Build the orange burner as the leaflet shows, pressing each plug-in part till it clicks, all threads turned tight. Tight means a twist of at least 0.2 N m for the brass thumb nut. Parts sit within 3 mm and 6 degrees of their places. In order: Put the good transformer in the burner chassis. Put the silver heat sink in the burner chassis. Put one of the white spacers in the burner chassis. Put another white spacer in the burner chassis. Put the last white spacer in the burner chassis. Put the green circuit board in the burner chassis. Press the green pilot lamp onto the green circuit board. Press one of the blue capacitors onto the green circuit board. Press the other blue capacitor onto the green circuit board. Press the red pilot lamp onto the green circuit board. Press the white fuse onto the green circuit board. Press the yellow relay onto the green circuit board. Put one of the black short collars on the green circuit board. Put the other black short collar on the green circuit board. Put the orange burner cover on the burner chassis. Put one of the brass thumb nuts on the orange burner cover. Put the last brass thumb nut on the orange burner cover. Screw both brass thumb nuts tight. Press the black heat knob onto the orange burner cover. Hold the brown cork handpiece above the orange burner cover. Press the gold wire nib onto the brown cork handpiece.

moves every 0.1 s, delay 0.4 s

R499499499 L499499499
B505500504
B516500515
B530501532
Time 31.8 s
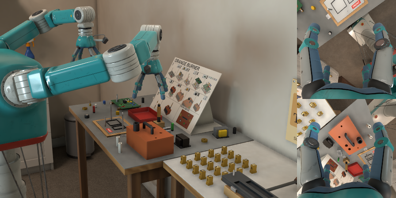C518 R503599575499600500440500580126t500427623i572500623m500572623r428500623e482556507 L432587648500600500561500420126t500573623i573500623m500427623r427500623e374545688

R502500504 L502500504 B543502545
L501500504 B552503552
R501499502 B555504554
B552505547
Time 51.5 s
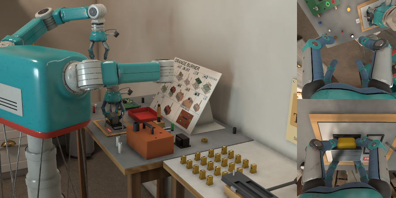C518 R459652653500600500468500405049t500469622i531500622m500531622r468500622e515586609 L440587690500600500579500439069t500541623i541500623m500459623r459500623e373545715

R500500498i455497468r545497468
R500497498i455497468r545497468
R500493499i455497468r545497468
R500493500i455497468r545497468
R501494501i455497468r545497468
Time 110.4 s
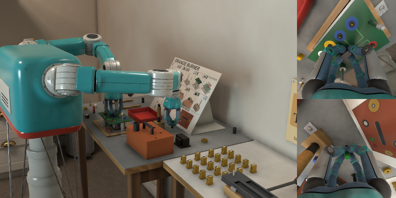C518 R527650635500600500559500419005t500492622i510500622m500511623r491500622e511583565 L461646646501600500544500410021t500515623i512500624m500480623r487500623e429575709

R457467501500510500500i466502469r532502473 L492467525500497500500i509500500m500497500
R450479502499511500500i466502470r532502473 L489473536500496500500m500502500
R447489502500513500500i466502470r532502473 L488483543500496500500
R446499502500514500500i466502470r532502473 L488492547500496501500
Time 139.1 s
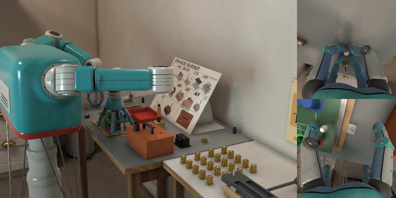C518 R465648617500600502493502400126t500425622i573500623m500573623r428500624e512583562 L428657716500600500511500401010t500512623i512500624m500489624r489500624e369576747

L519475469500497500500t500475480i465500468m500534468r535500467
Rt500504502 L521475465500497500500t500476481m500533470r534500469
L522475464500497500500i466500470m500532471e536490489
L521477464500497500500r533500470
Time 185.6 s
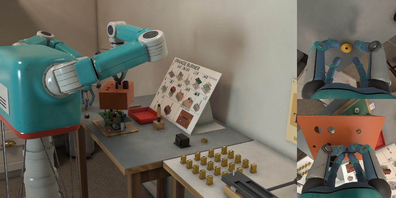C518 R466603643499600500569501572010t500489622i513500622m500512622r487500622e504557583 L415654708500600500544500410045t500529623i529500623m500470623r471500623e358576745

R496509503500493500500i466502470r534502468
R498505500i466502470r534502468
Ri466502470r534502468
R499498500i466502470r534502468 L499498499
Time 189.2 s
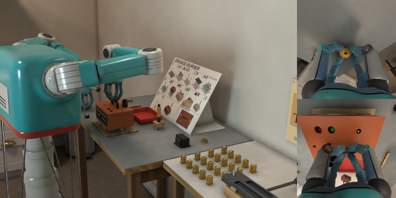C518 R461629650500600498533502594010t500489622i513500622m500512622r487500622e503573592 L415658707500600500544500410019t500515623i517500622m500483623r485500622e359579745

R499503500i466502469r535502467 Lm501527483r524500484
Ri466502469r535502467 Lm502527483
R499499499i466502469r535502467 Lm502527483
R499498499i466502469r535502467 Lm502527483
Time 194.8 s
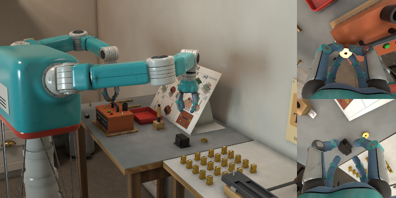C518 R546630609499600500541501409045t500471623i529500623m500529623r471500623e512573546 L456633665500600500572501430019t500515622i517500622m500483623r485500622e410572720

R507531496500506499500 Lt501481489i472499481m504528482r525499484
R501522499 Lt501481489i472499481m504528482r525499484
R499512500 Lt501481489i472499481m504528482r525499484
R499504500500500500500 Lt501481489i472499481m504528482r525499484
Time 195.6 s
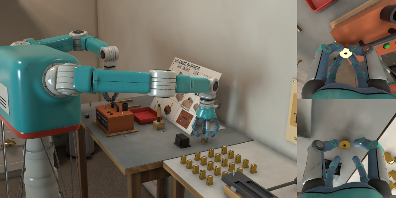C518 R560654602500600500502500400045t500471623i529500623m500529623r471500623e512583550 L456633665500600500572501430019t500515623i517500622m500483623r485500622e410571720

R499499500t500504500i497500500m500497500r504500500 Lt501481489i472499481m504528482r525499484
R499504502t500506500i495500500m500496500r505500500 L499501500t501481489i472499481m504528482r525499484
R499510504i495500500m500496500r505500500 L499503500t501481489i472499481m504528482r525499484
R499510503t500506500i495500500m500496500r506500500 L499503500500500501500t501481489i472499481m504528482r525499484
R499507501t500506500i495500500m500496500r506500500 L499503499t501481489i471499481m504528482r525499484
R499503499t500506500i495500500m500496500r506500500 L499503499t501481489i471499481m504528482r524499484
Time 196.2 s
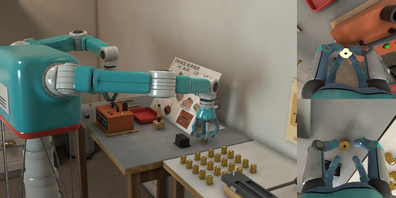C518 R560654603500600500502500400043t500472623i528500623m500528623r472500623e512584551 L456633665500600500572501430019t500515623i517500622m500483623r485500622e410572720

Rt500506500i495500500m500496500r506500500 L499503499t501481489i472499481m504528482r524499484
Rt500506500i495500500m500496500r506500500 L499503499t501481489i472499481m504528482r524499484
Rt500506500i495500500m500495500r506500500 L499503499t501481489i472499482m504528483r524499485
Rt500502499r502500499 L499502500t501481489i472499482m504528483r524499485
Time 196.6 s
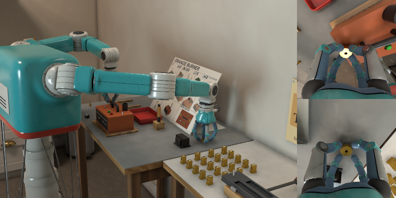C518 R560659604500600500502500400031t500480624i522500623m500524623r478500623e512586552 L456635665499600500572501430019t500515623i517500622m500483623r485500622e410573719

R499499500t500505498i493500497m500494498r507500497 L499501499t501481489i473499482m504528482r524499485
Rt500512493i483500491m500484492r518500490 Lt501481489i472499482m504528482r524499485
Rt500519488i474500483m500474484r527500482 Lt501482489i473499482m504528482r524499485
Rt500520487i472500482m500472483r529500481 Lt501481489i472499482m504528482r524499485
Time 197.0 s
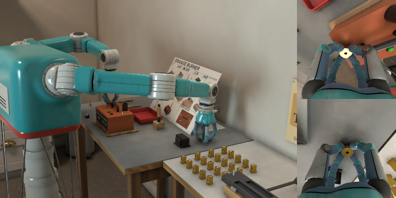C518 R560659604500600500502500400022t500485624i519500624m500521624r483500624e512586552 L456637665499600500572501430019t500515623i517500622m500483623r485500622e411574719

Rm500473483 Lt501482489i472499482m505528482r524499485
R500497499 Lt501485492i477499487m502523487r520499489
R499488499 L499500499t500494497i491500496m502510496r508500496
R498476500 L499499499t500501500i501500500m500499500r499500500
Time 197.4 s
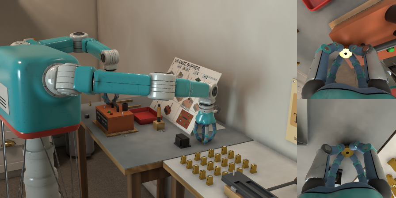C518 R560659604500600500502500400019t500487623i517500623m500519623r484500623e512586552 L456637665499600500572501430019t500515622i517500622m500483623r485500622e411574719

R491463503500501500500 L499498499t500502500i502500500m500498500r498500500
R482455505500503500500 L499498500t500503500i503500500m500497500r497500500
R472457508500505500500 L501492501500498499500t500504500i503500500m500497500r497500500
R463463510500506500500 L505485503500496499500r497500500
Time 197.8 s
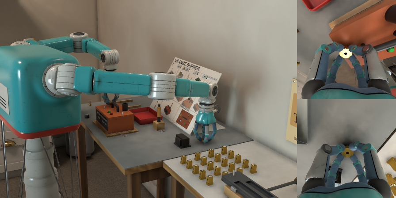C518 R560656604500600500502500400019t500487623i517500623m500519622r484500623e513584551 L456637665499600500572501430020t500515623i518500623m500482623r484500623e411574719

R457470512500507500500 L514482510500490500500i500500499m500499500
R453476514500508501500 L522484516500484500500t500502500i501500500m500499500r498500500
R452482515500508501500 L524491518500482499500r498500500
R451487515500509500500 L521500515500485499500t500502500
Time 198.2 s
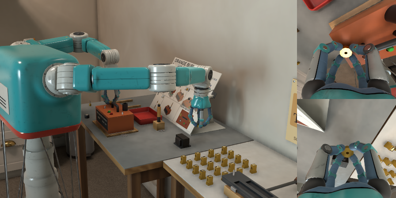C518 R549637607500600500495500400019t500487623i517500623m500519622r484500623e512574545 L457634665499600500574501432028t500520623i521500623m500478623r481500623e410572720

R450490515500509500500 L512507508500491499500
R449492515500509501500e500492508 L504509502r499500500
R448494516500509501500e500491513 L500505500
R449497516500509500500
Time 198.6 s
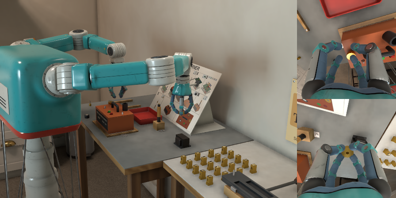C518 R530629613500600500485500401019t500487623i517500623m500519622r484500623e511569543 L465630672500600500587500450030t500522623i522500623m500478623r479500623e411571718

R449499515500509500500
R449499516501509501500
R449501516501509501500
R450504515500509501500
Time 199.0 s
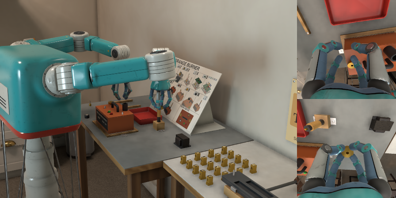C518 R505627621500600500470500405019t500487623i517500623m500519622r484500623e511566549 L467633673500600500589500454032t500523623i522500623m500478623r478500623e411573718

R456506513500508500500
R463506511500506500500
R476508507500504500500
R488510503500502501500
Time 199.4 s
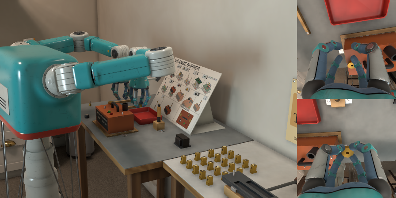C518 R485628627500600501459500409019t500487623i517500623m500519622r484500623e511566561 L468633673500600500589500454032t500523623i522500623m500478623r478500623e411573718

R496507501
hold
L499499500
R499498499
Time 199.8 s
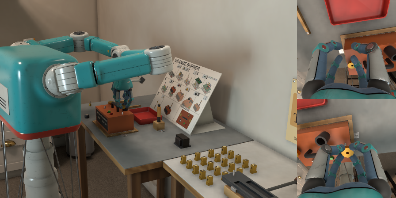C518 R472631631500600500452500412019t500487623i517500623m500519622r484500623e510568570 L467633674500600500589500454032t500523623i522500623m500478623r478500623e411573718

hold
hold
R500501501500500499500
R501503502
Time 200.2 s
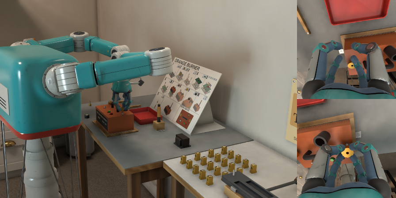C518 R471633631499600500452500412019t500487623i517500623m500519622r484500623e510568570 L467633674500600500589500454032t500523623i522500623m500478623r478500623e411573718

R501504501
R500503500
R499503499
R499503499
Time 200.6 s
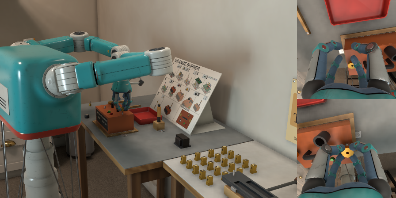C518 R472634632500600500452500412019t500487623i517500623m500519622r484500623e510569571 L467633674500600500589500454032t500523623i522500623m500478623r478500623e411573718

R499503500t500518489i473501482r527501482
R499503500
R499502499
R499501499
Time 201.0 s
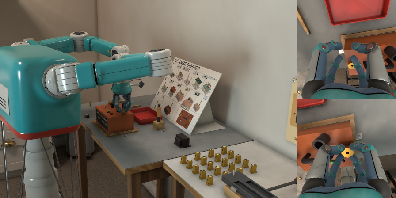C518 R472636632500600500452500412019t500487623i517500623m500519622r484500623e510570571 L467633674500600500589500454032t500523623i522500623m500478623r478500623e411573718

hold
hold
R499499499t500510495i485500493m500485493r515500493 L498496499500493500500t500492500i493500500m500509500r507500500
R499498499t500499500i499500500m500499500r501500500 L497494498500485500500t500489500i489500500m500512500r511500500
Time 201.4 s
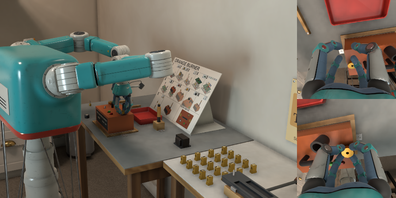C518 R472637632500600500452500412019t500487623i517500622m500519622r484500623e510571571 L467633674500600500589500454032t500523623i522500623m500478623r478500623e411573718

Rt500499500i501500500m500501500r499500500 L495493496500477500500t500489500i489500500m500512500r511500500
R499498499t500498500i502500500m500503500r498500500 L494494495500471500500t500497499i496500499m500505498r504500499
R499492499500495499500t500497499i503500499m500503499r497500499 L493494495500468500500t500491495i487500493m500514492r513500493
R499486499500489499500t500494500i504500500m500505500r495500500 L493495496500468500500t500498499i497500499m500504498r503500499
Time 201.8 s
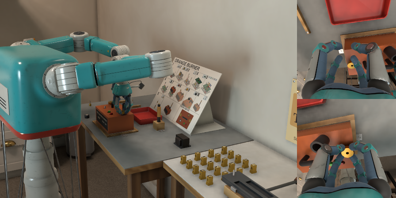C518 R472637632500600500452500412019t500486623i517500623m500519622r484500623e510570571 L467633673500600500592500461026t500519623i520500623m500480624r480500623e411572719

R499484499500481500500t500494500i504500500m500503501 L493495496500468500500t500492496i488500494m500512494r512500494
R499486499499474500500i502500500m500500501 L493496495500467500500t500488494i482500489m500518489r518500489
R500489499500472500500i501500500 L494496495500467500500t500485490i477500484m500523483r523500484
R499491499500472500500e500495498 L493496496500468500500t500503503i503500503m500496503r497500503
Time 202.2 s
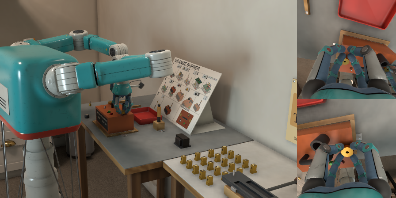C518 R472634632500600500459500409027t500482623i520500623m500523622r481500623e510569571 L464630671500600500600500510002t500509620i508500620m500493620r492500620e411570719

R499493499500471500500e500497499 L493497496500468500500t500504502i502500501m500498501r498500501
R499495499500471500500e500499499 L493497495500468500500t500504503i504500503m500495503r496500503
R499497499500471500500 L493498495499468500500t500500499i499500499m500502499r501500499
R500497499500472499500 L494497496500467500500t500500501i501500501m500499501r500500501
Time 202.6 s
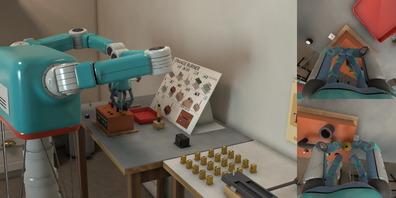C518 R472629631500600500498500400032t500477623i522500623m500523623r477500623e510567570 L462629670500600500583500556000t500507620i507500620m500494620r493500620e410568719

R499499499500475500500 L494497496500467500500t500493497i491500495m500510495r509500495
R499502499500479500500 L493497495500468500500t500487493i481500488m500519488r519500488
R499506499500487500500 L493498495500468500500t500501501i501500501m500499501r499500501
R499509499500494500500 L494499496500468500500m500497502
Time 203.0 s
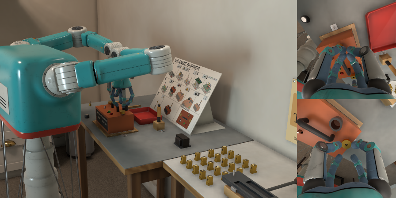C518 R472628631500600500541500409032t500477623i522500623m500523623r477500623e510567570 L459629668500600500547500588004t500509622i509500622m500492622r491500622e409566719

R499506499 L494500496500471500500m500496502r497500502
R499501500 L495502497500477500500
L496505498500485500500m500499500
L498508499499493500500
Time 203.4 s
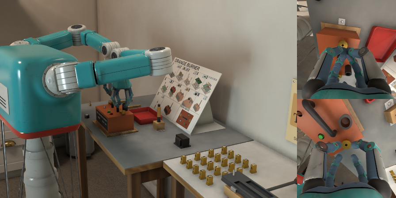C518 R472630631500600500559500420032t500477623i522500623m500523623r477500623e510569570 L457628666500600500506500600002t500508622i508500622m500493622r492500622e409564719

L499506499
L499501499500499500500
hold
hold
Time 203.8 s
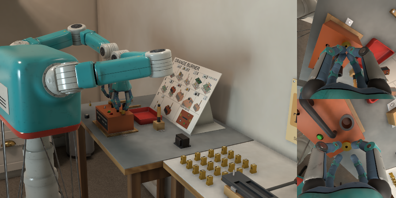C518 R472632631500600500560500420032t500477623i522500623m500523623r477500623e510570570 L455630665500600500476500597006t500510623i510500623m500490623r490500623e409565719

Rt500504500i497500500m500496500r505500500 L500499500
R500500500t500512500i489500500m500488500r513500500
R500500500499500500500t500512500m500488500 L499500500
R499500499t500505500i490500500m500494500r506500499
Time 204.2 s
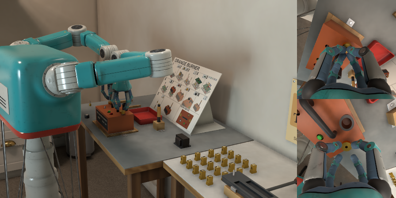C518 R472632631500600500560500420032t500477623i522500623m500523623r477500623e510570570 L455631665500600500474500597006t500510623i510500623m500490623r490500623e409565719

Rt500504500m500494500r505500499 L499500500
R499500499t500503499i497500499m500496498r505500498
Rt500510495i489500493m500487493r514500493
R499500500t500504498i494500498m500494497r505500498
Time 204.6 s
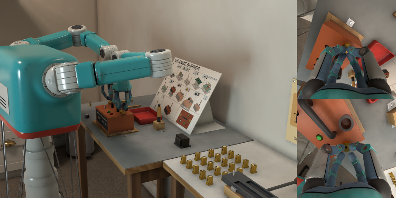C518 R472632631500600499560500420011t500488623i513500623m500513624r488500624e510570570 L455632665500600500475500597006t500510623i510500623m500490623r490500623e409565719

Rt500508495i486500493m500487493r512500493 L499500499
R500500500t500498501i502500501m500501501r499500501
Rt500501500i499500499m500498499r502500499 L499500500
R499500500t500498502i503500502m500502502r497500502
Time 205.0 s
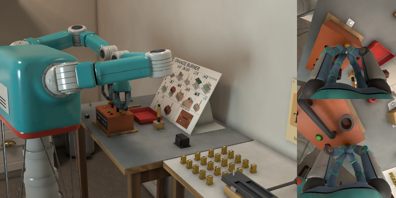C518 R472632631500600499560500420002t500492622i508500621m500508621r493500621e510570571 L455632665500600500475500597006t500510623i510500623m500490623r490500623e409565719

hold
R499500499m500501501 L500500499
R499505499 L500505499
R500509499500504500500 L499509499501504500500
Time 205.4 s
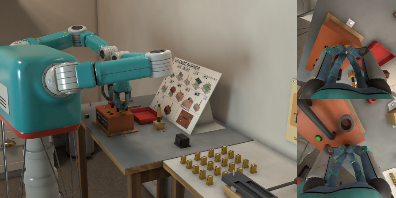C518 R472633631500600499560500420004t500491623i509500622m500508622r492500622e510570571 L455633665500600500475500597006t500510623i510500623m500490623r490500623e409566719

R500506500500521500500 L499506500500522500500
R500506500500540500500 L499505500500541501500e501504500
R500505500500550500500 L500505500500549501500e501505500
R500505499500552500500t500499500 L500505499500551501500e501505500
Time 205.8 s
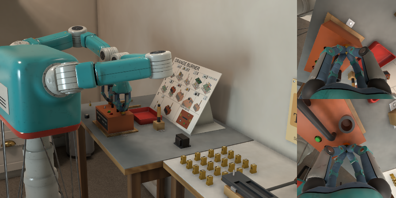C518 R472634631500600500555500416005t500491623i510500623m500509623r491500623e510571571 L455634665500600501481499598006t500509623i509500623m500490623r490500623e410567719

R500505499500552501500r499500500 L499505499500552501500
R500505499500551501500e500501500 L499505499500552501500i501500501m500500501
R500505499500551500500e499498502 L499504499500552501500
R499505500499552500500r499500501 L499504499499552501500
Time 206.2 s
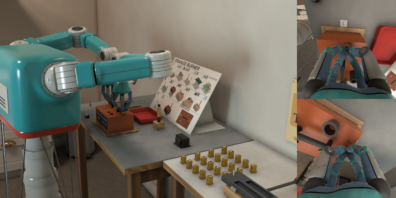C518 R472634631500600500485500401005t500491623i510500623m500510623r491500623e510571571 L455634665500600501551500586005t500509623i509500623m500490623r490500623e410567719

R499505500500552501500 L499504499499552501500m500499501r499500501
R499505500500552501500t500499501m500501501 L499504499500552500500t500501501
R499505500500552500500r498500501 L499504499500552500500m500498501
R499505500500551500500 L499504500500552501500
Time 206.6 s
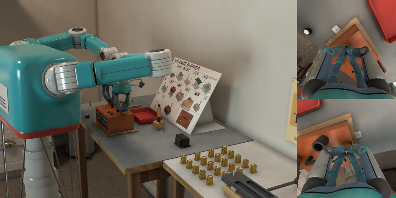C518 R472634631500600500427500432005t500491623i509500623m500509623r491500623e510570571 L455634665500600501594500535004t500509623i509500623m500491623r491500623e410569719

R499505500500551501500 L499504499500552501500
R499504500500548501500e500498500 L499504499500548501500m500497501
R499500500500531501500i501500501e500496499 L499500499499530501500i501500501
R499496500500508500500 L499496500499508501500t500502501
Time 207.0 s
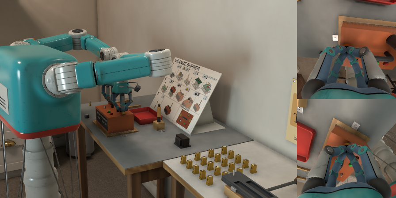C518 R472634631501600500400501503005t500491623i509500623m500509623r491500623e510570571 L455634665500600501591500459004t500509623i510500623m500491623r491500623e410571720

R499496499500481500500t500499501 L499495500500481500500
R499497499500460500500r501500500 L499496499501459500500t500500499m500501500e499492500
R500498499500451500500t500501500i499500500 L499498499500451500500
R500498500500449500500t500501499 L500499499500449500500i499500499
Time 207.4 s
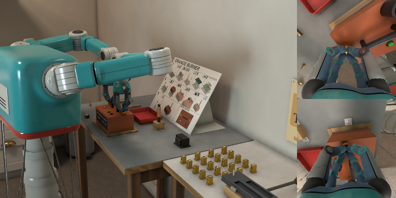C518 R472634631500600500409500541007t500490624i510500624m500510623r489500623e510568571 L455634665499600500569500427008t500510624i510500624m500489624r490500623e410571720

R499499500500449500500m500500499 L499499500500449500500
R499499500500449500500 L499499499500449499500
R499499499500449500500 L499499499500449499500
R499499499500449500500 L499499500500449500500
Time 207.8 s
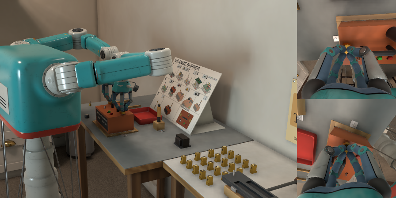C518 R472634631500600499405499470006t500490623i510500624m500510624r490500623e510569571 L455633665499600500600501492006t500510623i510500624m500490624r490500624e410569720

R499499499500449500500m500500501 L499498500500449500500
R499499500500449500500e500498500 L500498499500449500500
R499499500500449500500 L500499499500449500500
R500498499500449500500 L499499500500449500500
